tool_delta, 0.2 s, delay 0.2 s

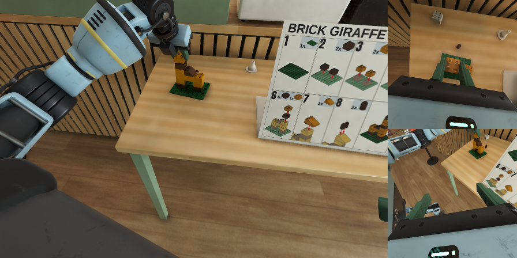R 204 160 93, -64 57 51, 63 1 78, 110. L -44 310 577, 21 84 51, 95 -5 -31, 31. Base. Camera 435, 0 76 65, 100 0 0

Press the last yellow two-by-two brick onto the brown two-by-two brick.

R500500500 L495500499506513505469 B500500500
